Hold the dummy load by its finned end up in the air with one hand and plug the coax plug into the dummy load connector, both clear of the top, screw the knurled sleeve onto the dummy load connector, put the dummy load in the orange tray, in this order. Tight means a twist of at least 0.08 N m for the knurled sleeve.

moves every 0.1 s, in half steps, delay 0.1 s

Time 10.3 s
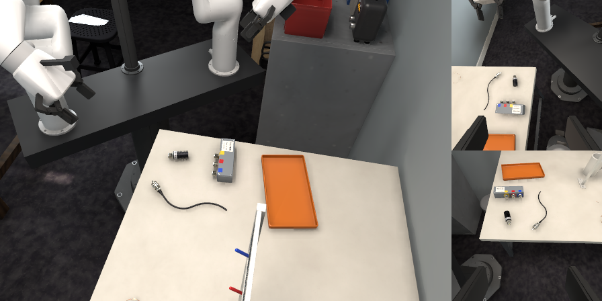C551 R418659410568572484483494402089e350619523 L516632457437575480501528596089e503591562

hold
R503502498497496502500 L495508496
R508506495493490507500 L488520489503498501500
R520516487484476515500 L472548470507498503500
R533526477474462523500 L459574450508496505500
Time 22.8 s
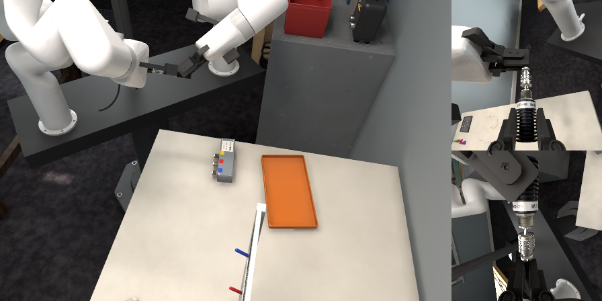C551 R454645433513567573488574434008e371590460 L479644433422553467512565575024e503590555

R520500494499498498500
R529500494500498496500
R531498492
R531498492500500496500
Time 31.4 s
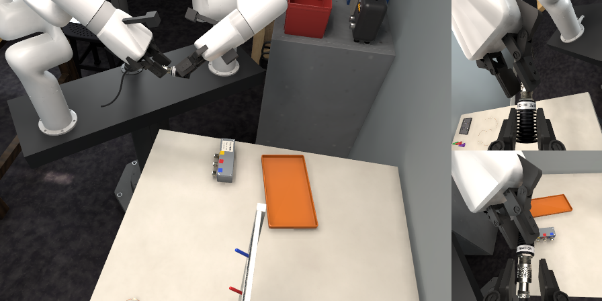C551 R465643434571567478485484402030e337610510 L478644433421553468512565575024e503590554

R500512507411500516500
R499510503447500510470
R497506499485500502500
R499502498519502497500e501488490
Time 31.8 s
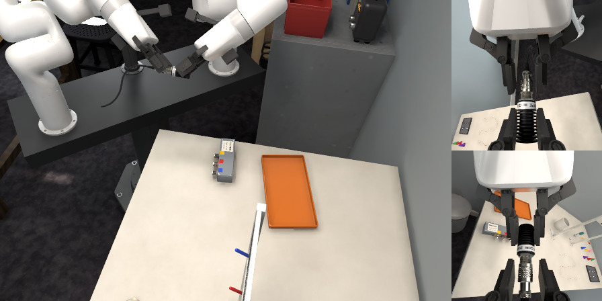C551 R465644435566552446490435425027e339620520 L478644433422553467512565575024e503590555

R498500494558502492500e496454455
R500500493586502486500e494432430
R499500491603502483500e498424414
R498502494605502483500
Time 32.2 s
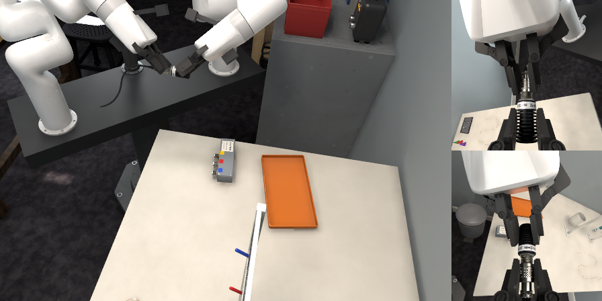C551 R465644434569565469485471405017e337609508 L478644433422552466511565575024e503590555

R497502492606502485500
R498504494606502485500
R500506493606500485500
R500506496606500485500
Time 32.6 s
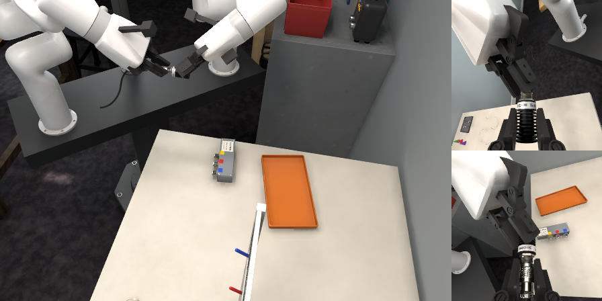C551 R465644433577562516485542410017e340599492 L478645433422552466511565575024e502590555

R500508496606500485500
R499508498606502485500
R501508497606502485500
R499508498606500485500
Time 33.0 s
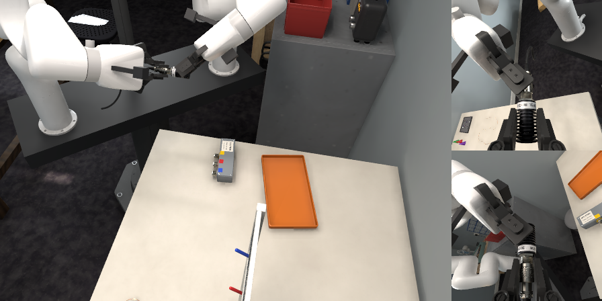C551 R465645432583528548492591460017e349592476 L478645433422553467512565575024e503590555

R500508500604500484500
R501508502604500484500
R501508502606502485500
R501508502604502484500
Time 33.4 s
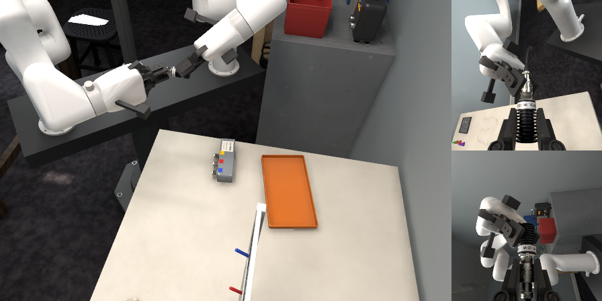C551 R465647432584482551503596529017e363590461 L479644433422554467513564576024e503590555

R498506501580502488500
R500506500550500492513
R499502498511498498500
R501500497477498505500
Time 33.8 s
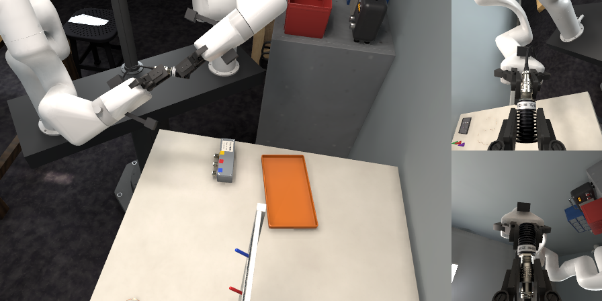C551 R465648432582455535510572569021e371591455 L478645433422553468513565575024e503590555

R500492496435498510500
R499492498404498516500
R500490496384498519500
R499492498381498521500
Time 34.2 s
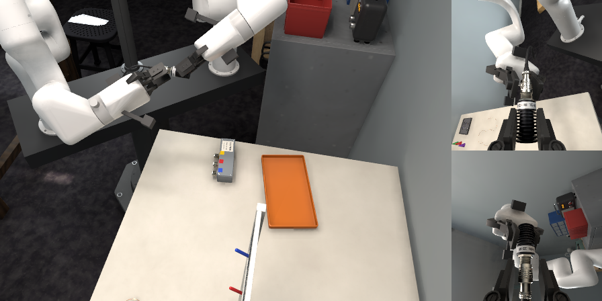C551 R465647432584481552504596529030e359590464 L478644433421553467512565575024e503590555

R500490500381498521500
R499490503381498521500
R502492503382500522500e440532597
R503492505381500521500
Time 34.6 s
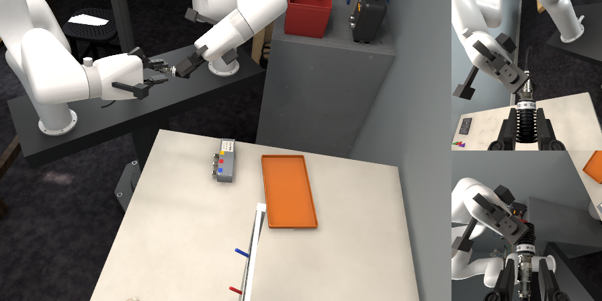C551 R464645432582534547492587451030e345594481 L478644433421553468512565575024e503590554

R504494510381500521500
R502498511381500521500
R501500513381500521500
R501502513381500521500
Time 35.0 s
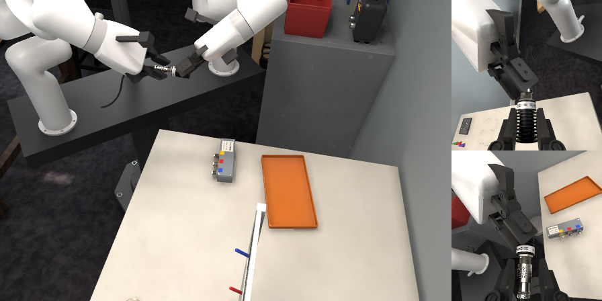C551 R465644433575566504485524404030e338603499 L478644433421553468512565575024e503590554

R500506512382500520500e498574603
R502510511387500519500e510582602
R500512507411500516500e514572583
R499512503445500511470e511550552
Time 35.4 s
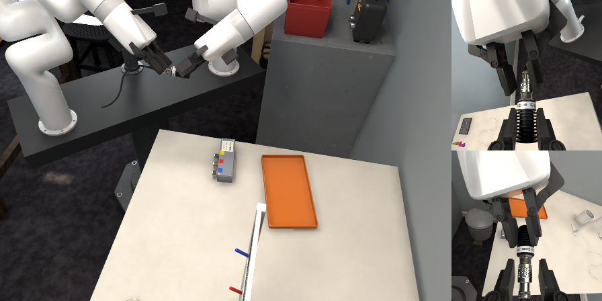C551 R465643435567558454488447416030e338618517 L478644433421553467512565575024e503590554

R498508497487502501500
R498504497519502497500
R498500494558502492500
R498498494586502486500
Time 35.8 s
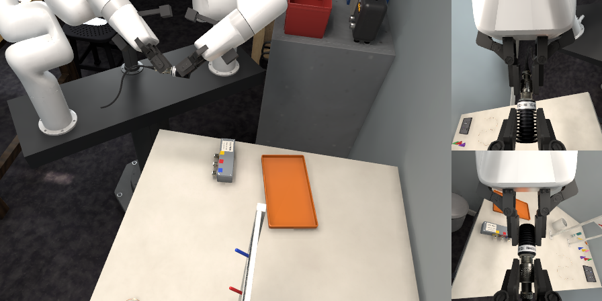C551 R465644435566556450488443419017e338616516 L478644433421553467512565575024e503590555

R499500491603502483500
R497502492605502483500
R499502491606502485500e514442418
R498504494605502486500
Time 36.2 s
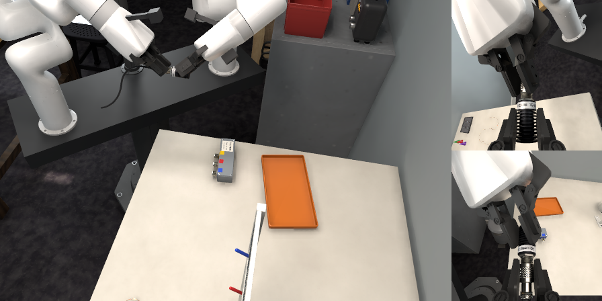C551 R465644433573568493484508402017e337603498 L478644433422552466511565575024e502590555

R500506496604502484500
R500506496605502483500
R500506496606500485500
R500508496606500485500
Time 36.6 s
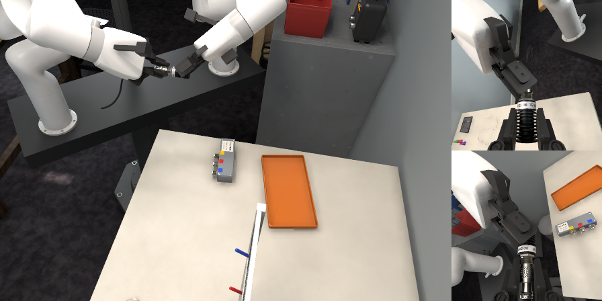C551 R465645432581548535488571431017e344595483 L478645433422553466512565575024e502590555

R499508498605500486500
R500508500606502485500
R500508500606502485500
R500510500605500483500
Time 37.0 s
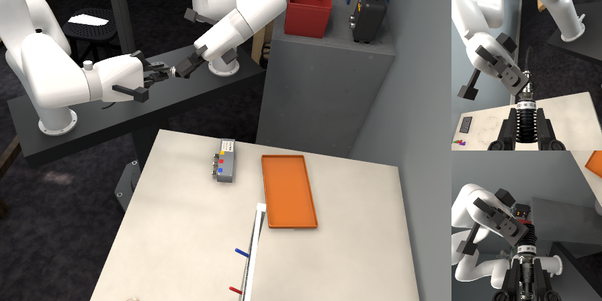C551 R465646432584505554497600495017e355590468 L478645433422553467512565575024e503590555

R499508503604500484500
R499508503601500484500
R499506503580502488500
R500506500552500493500
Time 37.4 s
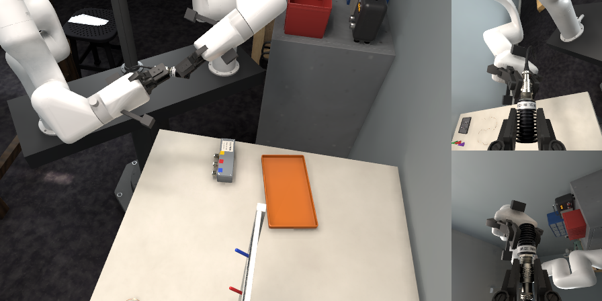C551 R465647432583466544507585553017e366590458 L478644433422554468513564576024e503590555

R499502498527500497500
R499502498
hold
R499502498
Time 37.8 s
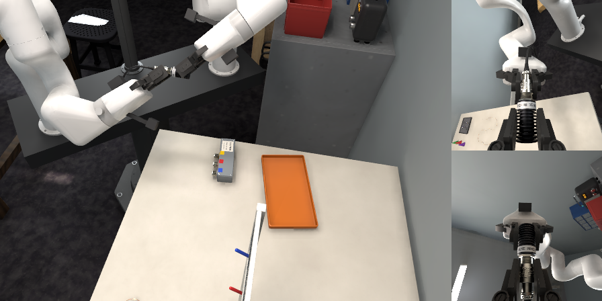C551 R465647432582453534510570571017e371591455 L478645433422553467512565575024e503590555

hold
R499502498494500502513
R499500498479500504500
R501498497450498508500
R501492497416498513500
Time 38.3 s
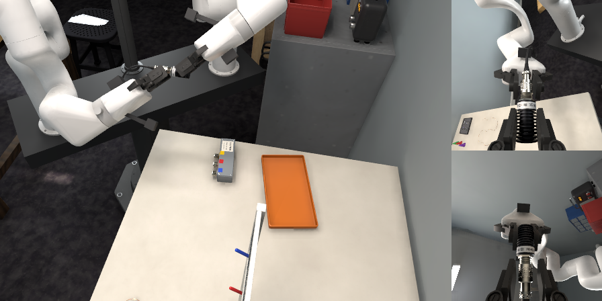C551 R465648432582460541508579560030e369590456 L478644433422553467512565575024e503590555

R500490496391498519500
R498488497382498520500
R501490502381498521500
R501492502381498521500
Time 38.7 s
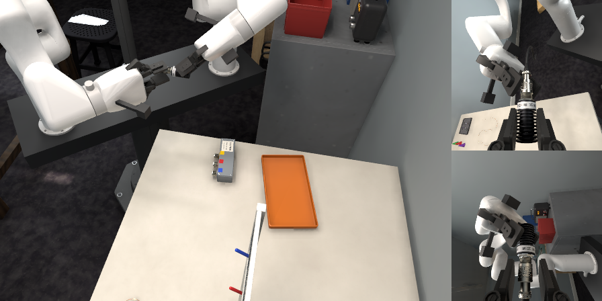C551 R465646432584508554497599489030e353591470 L479644433421553467512565575024e503590554

R499490503381498521500
R502492503382498522500
R503494508382500522500
R504494510381500521500e462548597
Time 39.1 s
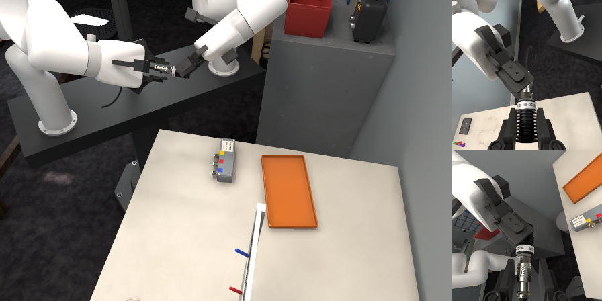C551 R465644432579554529487561422030e341597487 L478644433421553468512565575024e503590554

R501498513380500519500
R501502513381500521500
R501506513382500520500
R502508511382500520500
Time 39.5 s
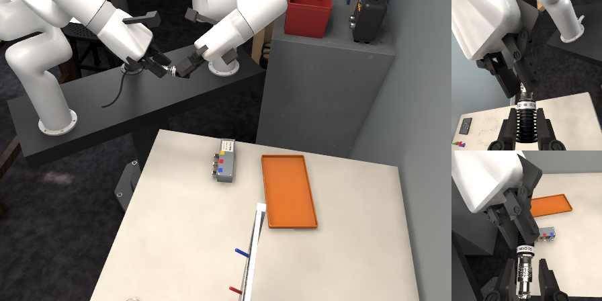C551 R465643434571567477485483403030e336608505 L478644433421553468512565575024e503590554

R501512509399500519500
R499512506426500514500
R498508501465500505470
R499504498502502499500
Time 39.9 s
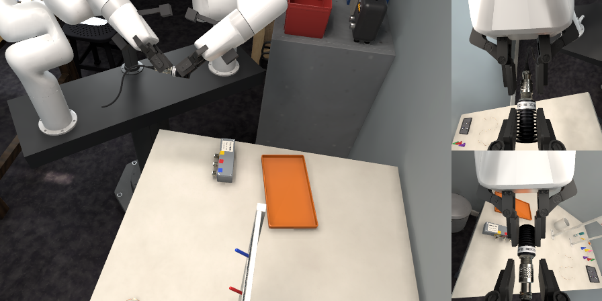C551 R465644435565553446489435425026e338619518 L478644433422553467512565575024e503590554

R501500497541502493500e495468470
R500498496575502488500e491442437
R499500491596502484500e492430415
R499500491604502484500e497432409
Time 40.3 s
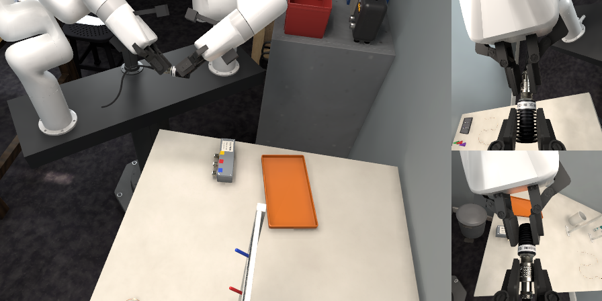C551 R465644434569566470485472405017e337610508 L478644433422552467511565575024e503590555

R500502493605502483500e506440411
R498502494604502484500e516448417
R498504494604502484500e524454421 L499500503502504499500
R498504494606500485500
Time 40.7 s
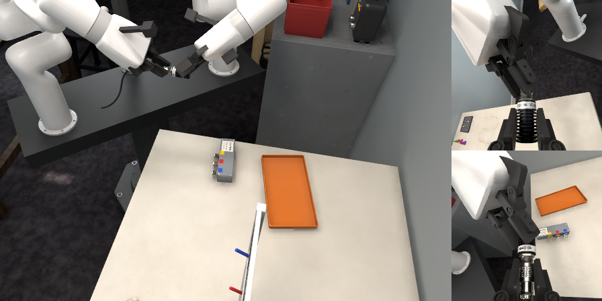C551 R465644433577562516485542410017e338599492 L478644433422553466511565575024e502590555

R498506494606500485500
R501506494606502485500
R501508497604502484500
R501508497605502483500
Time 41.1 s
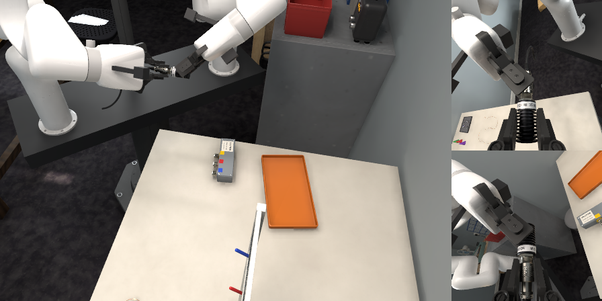C551 R465645432583529549492591460017e347592477 L479644433422553467512565575024e502590555

R499508498605502483500
R500508500606502485500
R500508500604500484500
R501508502604500484500
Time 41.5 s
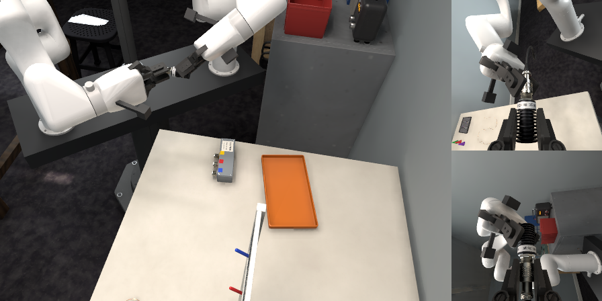C551 R465647432584482551503596529017e360590463 L478644433422554467513564576024e503590555

R500508500593502486500
R500506500566502492500
R499504498530500495513
R500502496494500502500
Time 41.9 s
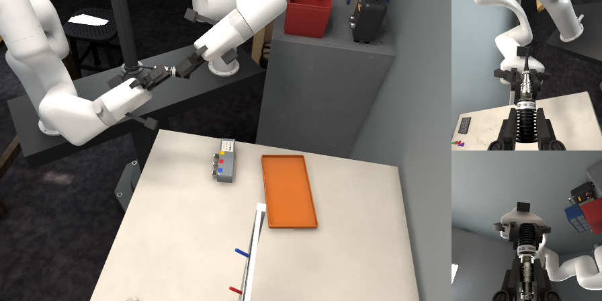C551 R465648432582455536510572569017e371591455 L478645433422553467513564576024e503590554

R500498496456500509500
R499492498417498514500
R501492497393498518500
R501490497382498520500
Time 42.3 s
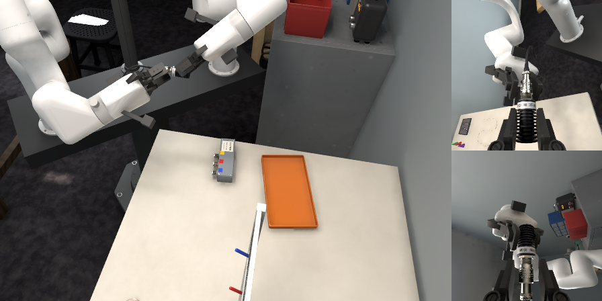C551 R465647432584481551504596529030e361590462 L478645433422553468513565575024e503590555

R501490502381498521500
R500490500382498522500
R499492503382498522500
R502490506381498521500
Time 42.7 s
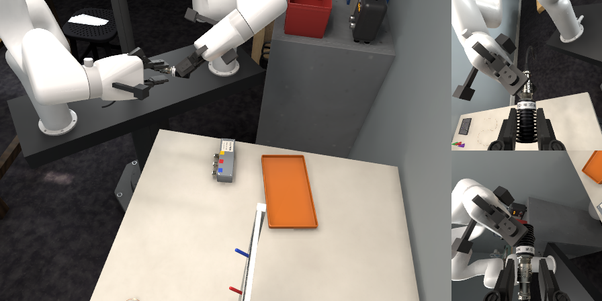C551 R465645432582534546491587451030e345593478 L478645433422553468513565575024e503590554

R503494508382500520500
R504496510381500521500
R502500511382500522500e474550594
R500502512383500521500e485556599
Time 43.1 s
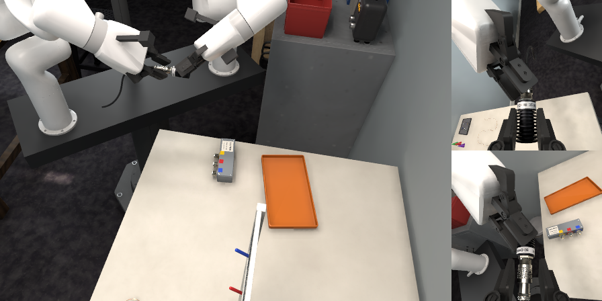C551 R465644432575566505485524404030e337601494 L478644433422553468513565575024e503590554

R502506515381500521500e495566605
R500510512381500521500e506576607
R501512509397500517500e513576596
R499512506428500512500
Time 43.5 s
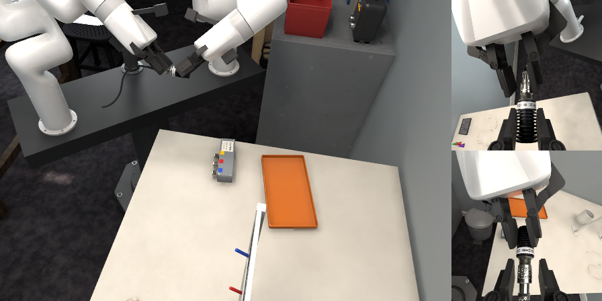C551 R466643435567558454488448416030e337615514 L478644433422553468513565575024e503590554

R498510501465500505470
R500504500502500499500
R500500496541502493500
R500498493575502488500
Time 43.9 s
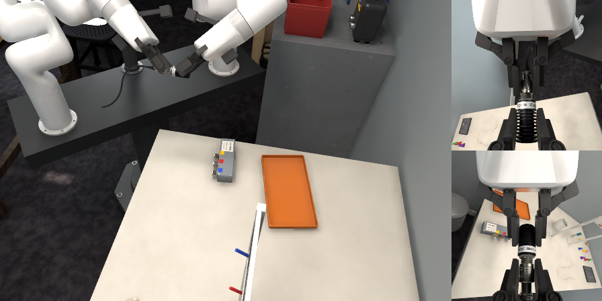C551 R465644435566557451488443419017e337616516 L478645433422553467512565575024e503590555

R499498491596502484500
R499500491605502483500e497434409
R498502494605502483500
R500502493604502484500
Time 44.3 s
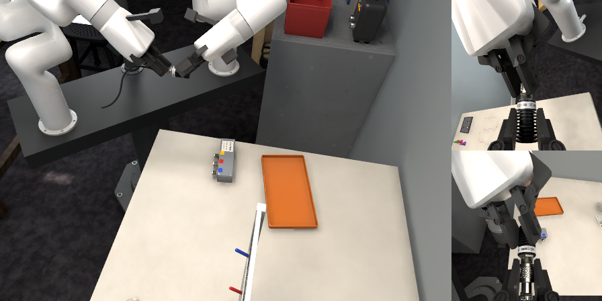C551 R465644433573568494484508402017e336603498 L478644433422552466511565575024e502590555

R498504494605502486500
R500504493606502485500
R498506494606500485500
R500506496606500485500 L501498502
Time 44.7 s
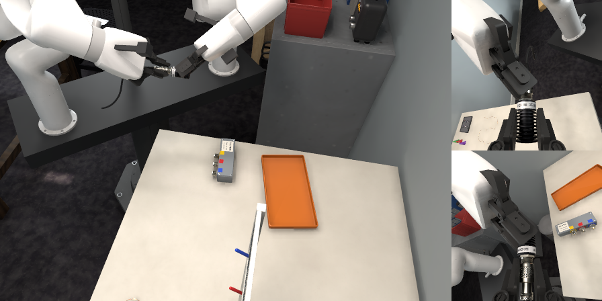C551 R465645432580548535488571431017e341595483 L478645433422553466512565575024e502590555

R500508496606502485500
R501508497606502485500
R499508498605502483500
R500508500604502484500
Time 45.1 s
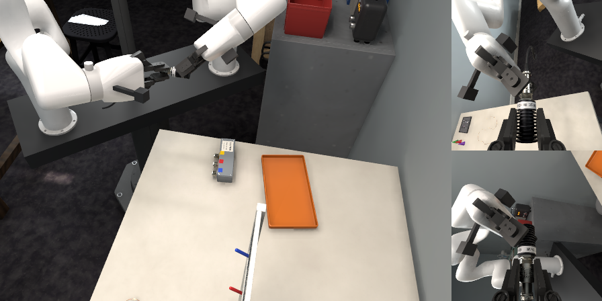C551 R465646432584505554498600495017e353590469 L478645433422554467513564576024e503590555

R501508502604502484500
R501508502606500485500
R498508501593500486500
R498506501566500489500
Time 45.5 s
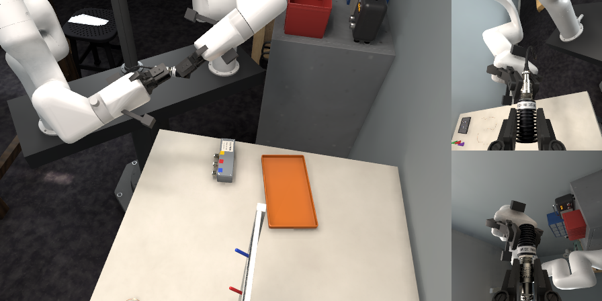C551 R465647432583462542508581558017e368590457 L478645433422554468513564576024e503590555

R499504498539500494500
hold
hold
hold
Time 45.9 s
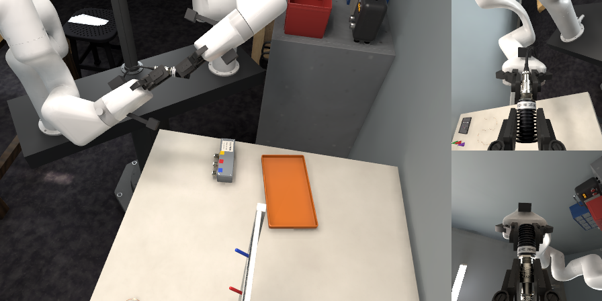C551 R465648432581453534510570571017e372591455 L478645433422553467512565575024e503590555

R498500497487500501513
R500500496467500507500
R501494497432498512500
R500492500404498516500
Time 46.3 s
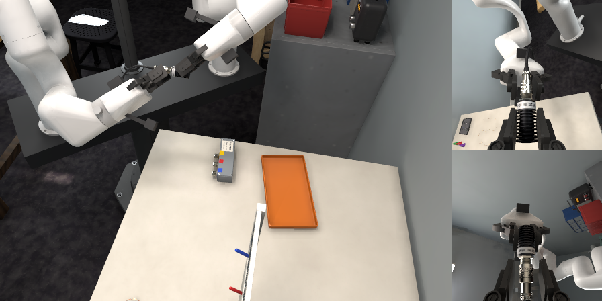C551 R465648432583465544507584554030e367590457 L478644433422553468513565575024e503590555

R499490498386498517500
R499492498382498520500
R502488499379498522500
R500490500382498522500
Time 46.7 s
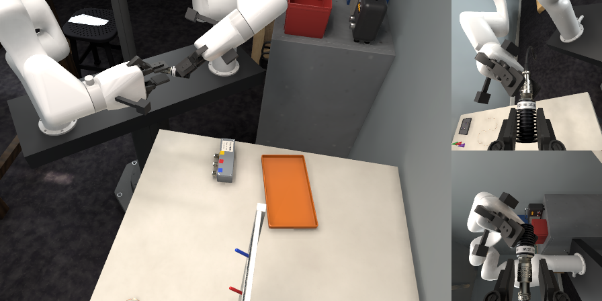C551 R465646432583515553496598479030e350591471 L478644433422553468513565575024e503590554

R500490504381500521500
R503492508381500521500
R502494511381500521500e458540590
R503498508383500521500e472544591
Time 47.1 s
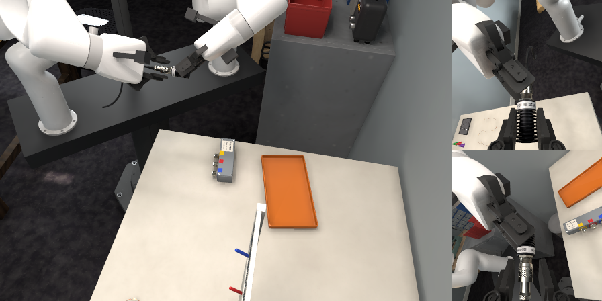C551 R465644432578558523486552415030e338598487 L478644433422553468513565575024e503590554

R503502512383500521500e480550593
R503504512382500520500e490556596
R501508513382500520500e501568603 L500500500
R499510510387500519500e512576606
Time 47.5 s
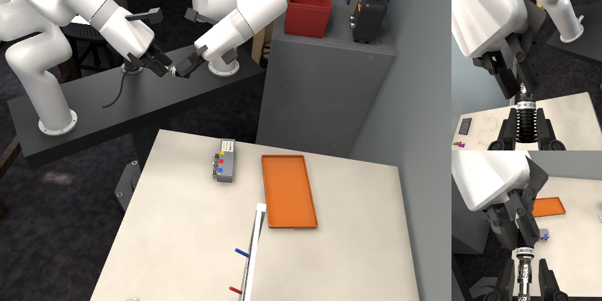C551 R465643434570565471485474405030e336608506 L478644433422553468513565575024e503590554

R500512507411500516500e517568586
R499512503445500511470
R499508498485502502500
R499502498519502497500
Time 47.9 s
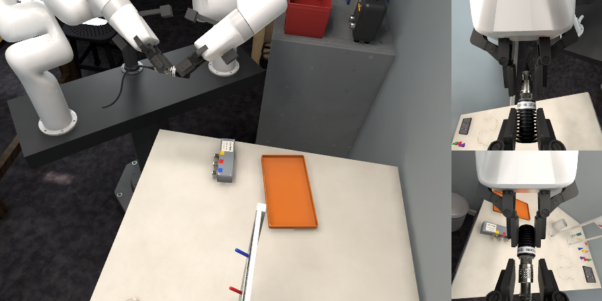C551 R466644435565552445489435425017e338618518 L478644433422553468513565575024e503590554

R498500494560502491500
R497500492586502486500
R499500491601502484500
R497502492604502484500e501442412
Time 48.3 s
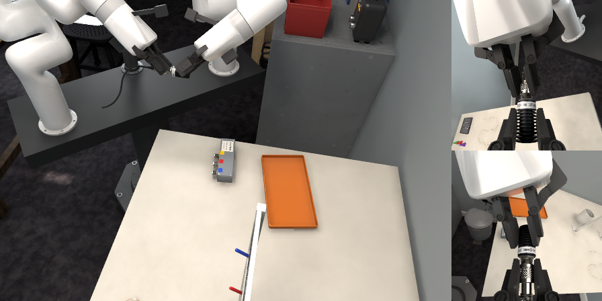C551 R465644434570567475485480403017e335607503 L478645433422553467512565575024e503590555

R499502491606502485500e513450419
R498504494606502485500
R500506493606502485500
R500506496605502486500
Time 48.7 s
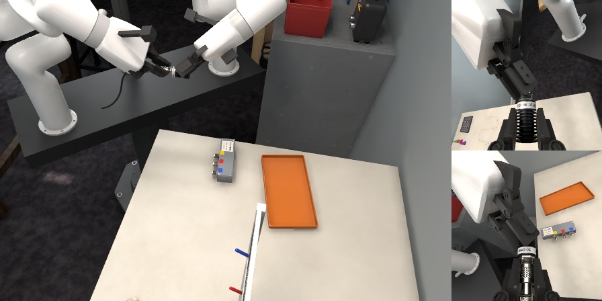C551 R465644432578559521485550414017e338598488 L478645433422553466512565575024e503590555

R500506496606502485500
R499508498606500485500
R499508498606500485500
R500508500605500483500
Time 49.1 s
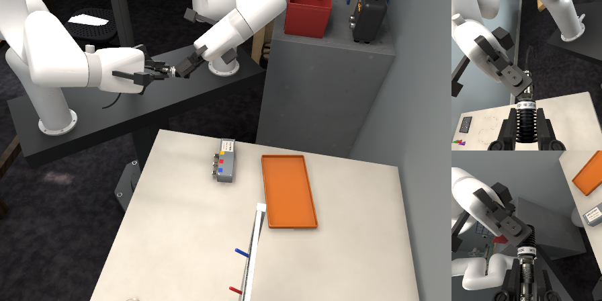C551 R465645432583523551494595469017e347592473 L478645433422554467512564575024e502590555

R500508500604502484500
R501510502606502485500
R499508503606500485500
R499508503601500484500
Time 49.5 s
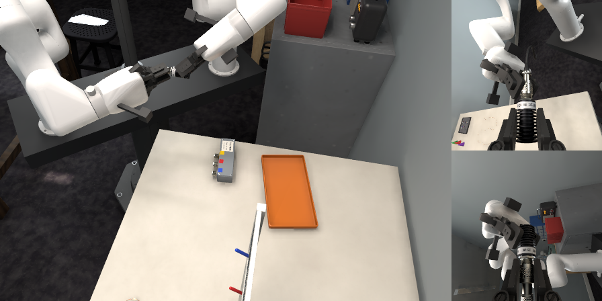C551 R465647432584476549505592538017e362590460 L478645433422554468513564576024e503590555

R500506500577500487500
R500504500550500492513
R499502498512500500500
R499500498477500505500
